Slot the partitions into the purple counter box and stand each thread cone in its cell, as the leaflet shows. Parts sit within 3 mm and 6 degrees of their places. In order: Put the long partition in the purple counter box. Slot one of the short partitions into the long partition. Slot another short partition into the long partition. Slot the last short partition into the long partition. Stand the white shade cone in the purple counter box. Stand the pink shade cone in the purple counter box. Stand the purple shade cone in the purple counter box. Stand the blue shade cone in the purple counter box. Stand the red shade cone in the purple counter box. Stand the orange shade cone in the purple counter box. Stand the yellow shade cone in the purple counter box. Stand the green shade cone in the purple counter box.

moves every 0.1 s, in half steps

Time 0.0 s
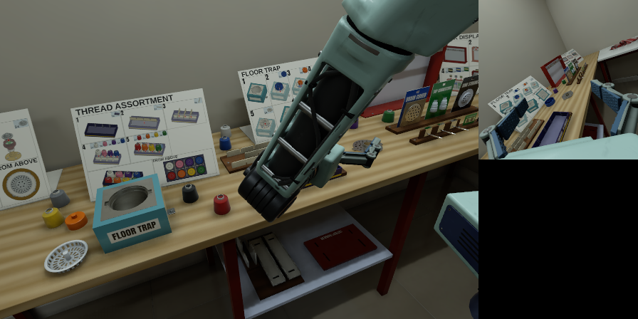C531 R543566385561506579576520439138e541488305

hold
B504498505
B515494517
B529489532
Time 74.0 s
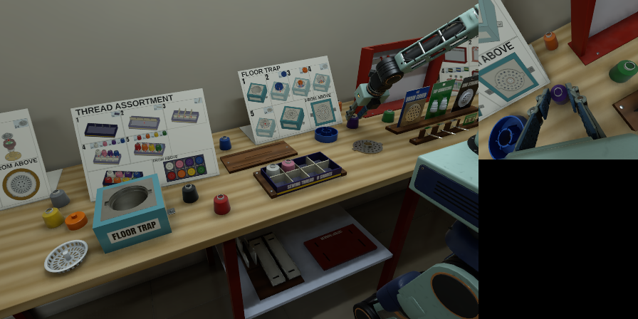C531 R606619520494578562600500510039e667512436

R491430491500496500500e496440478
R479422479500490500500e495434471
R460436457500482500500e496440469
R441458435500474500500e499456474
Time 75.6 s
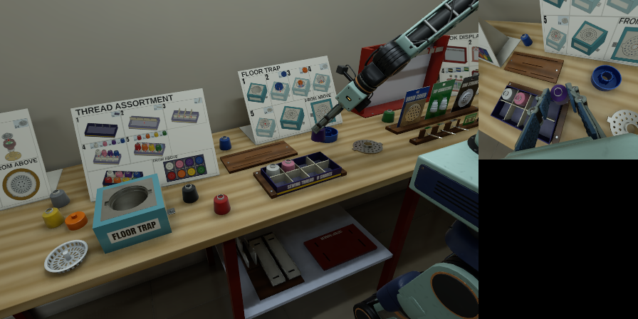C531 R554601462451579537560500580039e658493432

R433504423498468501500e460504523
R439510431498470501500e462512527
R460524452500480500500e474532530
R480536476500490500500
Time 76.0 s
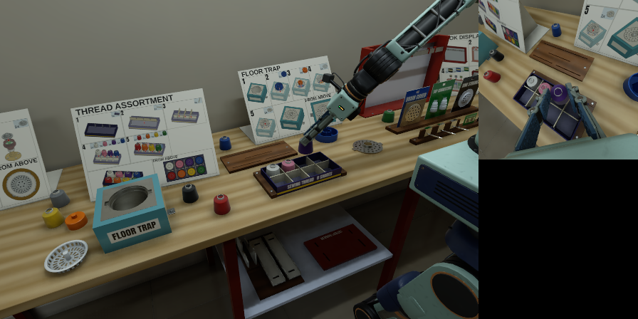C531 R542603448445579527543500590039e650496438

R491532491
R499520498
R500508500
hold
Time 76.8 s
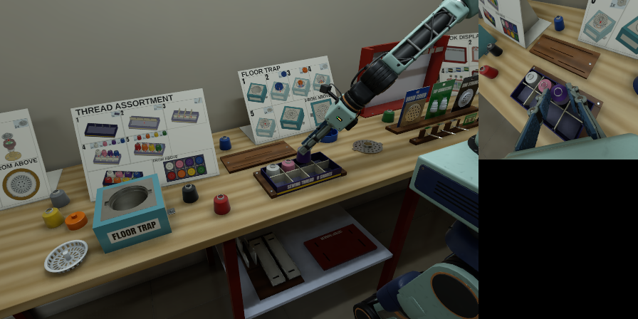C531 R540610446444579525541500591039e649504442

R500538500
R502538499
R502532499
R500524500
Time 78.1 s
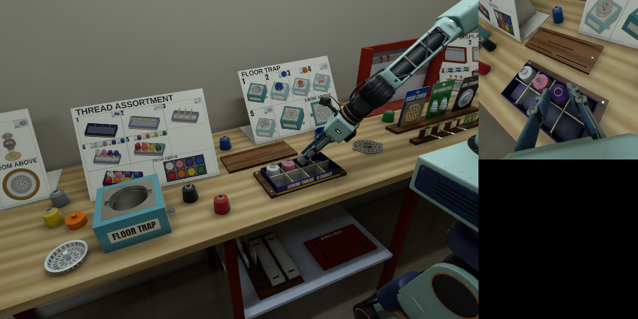C531 R540619446444579526541500591044e650515446

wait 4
R500500500
hold
hold
R500478500
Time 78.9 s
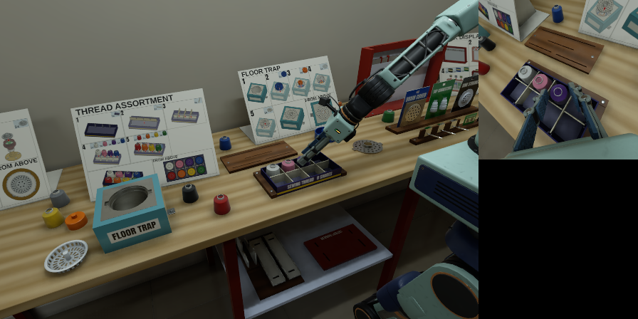C531 R540620446444579525541500591050e649514446

R496454502
R484438512
R465436525500504500518
R438458542501508502500
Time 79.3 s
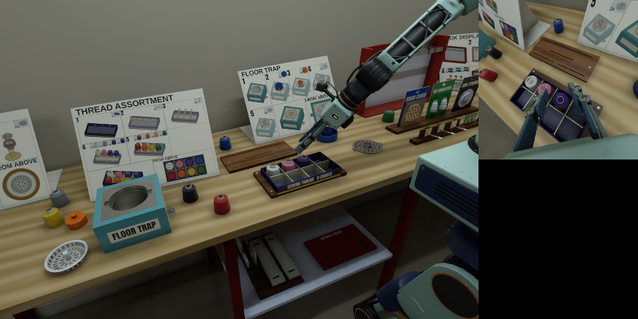C531 R537608449445579526542500591052e645500442

R417486554501510502500e431502521
R410500562501510502500e422520526
R410500562501510502500e420520522
R412498561501510502500e420520518
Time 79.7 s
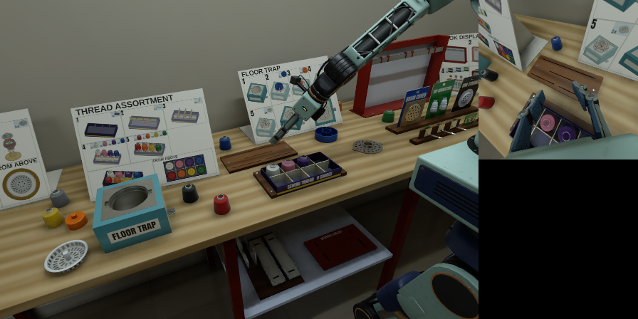C531 R518606462446578530549500587068e628501446

R412500563503512501500
R412502563503512501500
R412500561504510503500e421530506
R412500561504510503500e425536504
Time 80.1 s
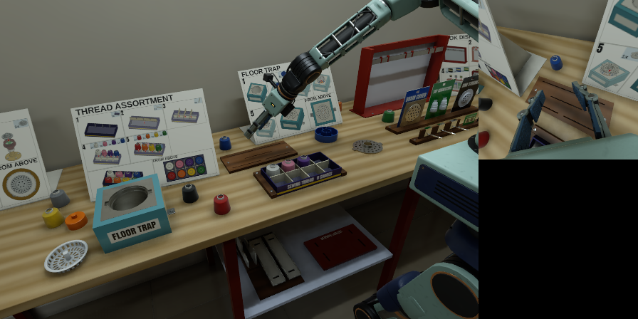C531 R498606475448578535556500583068e610505448

R414502562501512502500e423538501
R420500560501510502500e426538497
R426504554503510501500e431542495
R446516541
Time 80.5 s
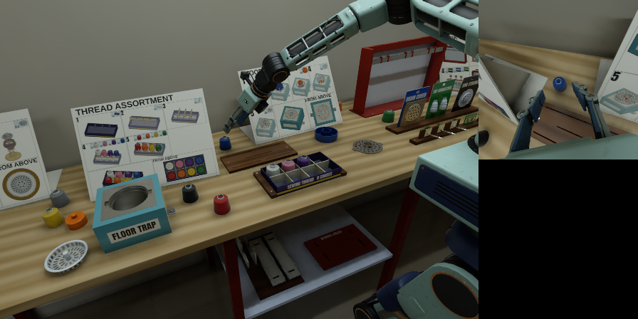C531 R482606486450577538561501579068e593514447

R464526528503504501500
R482524517
R493518508
R500510504
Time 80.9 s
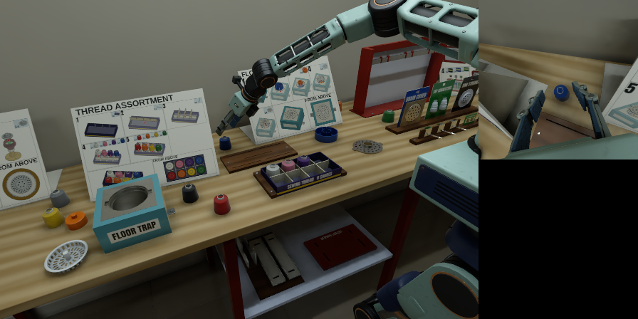C531 R475610492451577540563500577068e587519446

R501504502501500502500
hold
hold
hold
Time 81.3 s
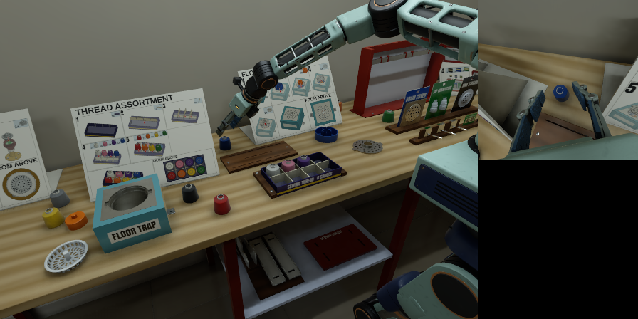C531 R475611492450576541563500577068e588520447

R497516504
R493530508
R489538510
R491538509
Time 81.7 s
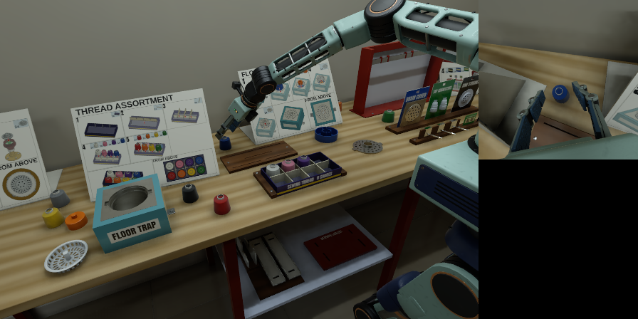C531 R473616493450577540563500578068e585524447

R493530508
R494522505e491522500
R496510502e496516502
hold
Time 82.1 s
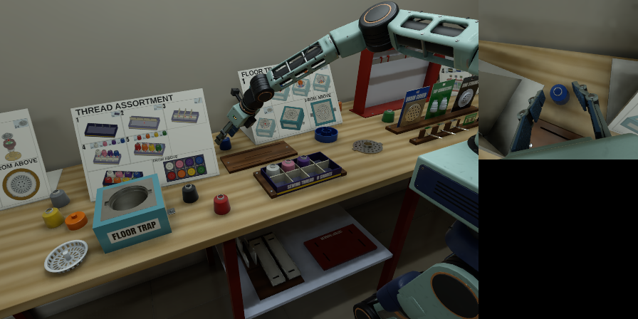C531 R472621494450577541563500578068e583528446

hold
R501500502500500500462
hold
hold
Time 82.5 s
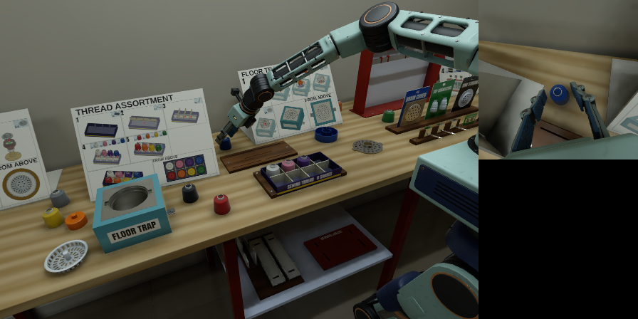C531 R472621494450576541563500578060e583528446

hold
hold
hold
hold
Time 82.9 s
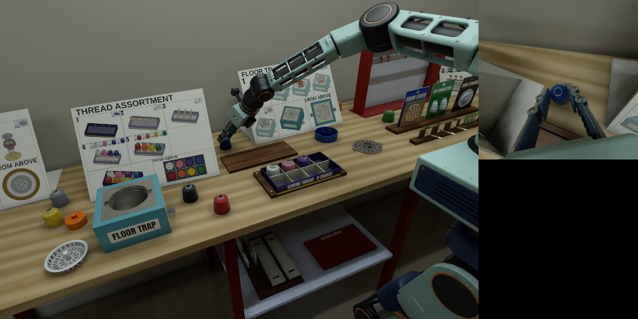C531 R472621494450576541563500578039e583528446

hold
R500478500
R500456500500502500500
R508432494499504498500
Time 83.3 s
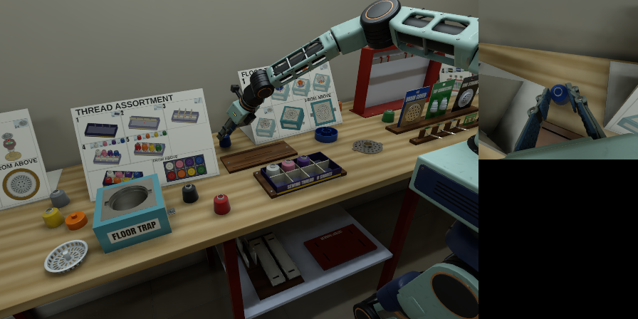C531 R472616495450576541564500577039e584525446

R520424486499508498500e521442497
R545432474500520500500e529432495
R569454463500532500500e534432493
R583476455500538500500e531440490
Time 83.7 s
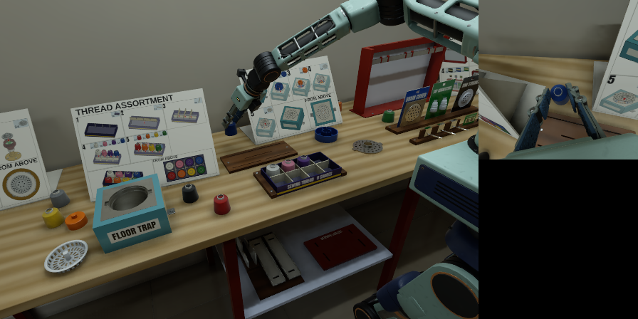C531 R482602489456576548574500567039e590511445

R588494452499540498500e522454490
R590502451499540498500e515464491
R590502451499540498500e510468489
R592500450499542498500e506470489
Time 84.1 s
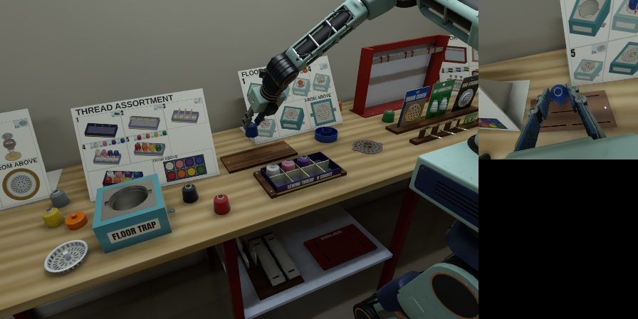C531 R501601478472576559590501543039e595502443

R590500451498542496500e501474488
R589502449496542497500e499478489
R591504449499542498500e500482491
R592502450499542498500e498486492
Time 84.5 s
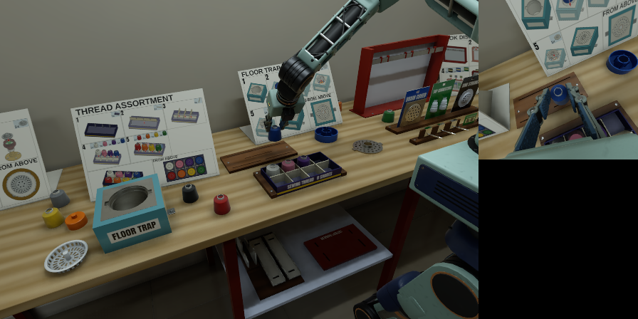C531 R521601468491576564599501514039e596497441

R592502450499542498500e498488492
R591500449499542498500e499490494
R591502449499542498500
R584508452499538498500
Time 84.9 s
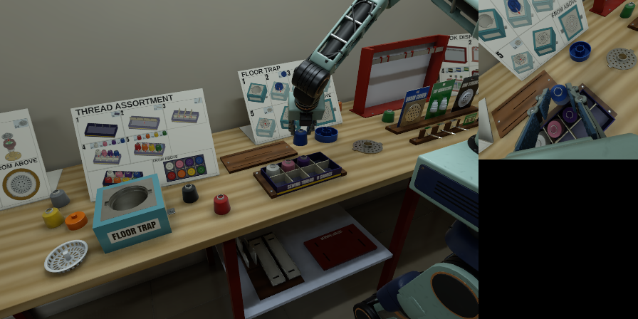C531 R540601457510577564599501484039e597494439

R572516460499534498500
R547528473499524498500e491520509
R524536484499512498500e488530512
R508530494499504498500
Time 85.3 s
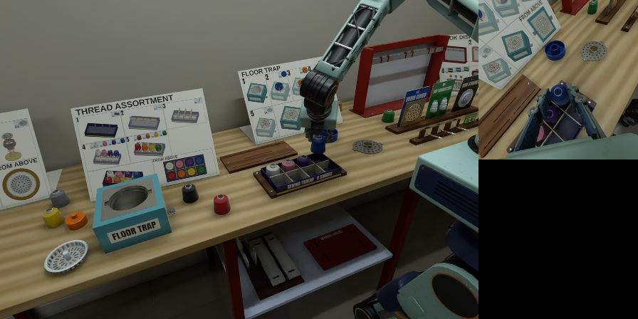C531 R551607451521577561594500467039e595497440

R504518498
R500510500
hold
hold
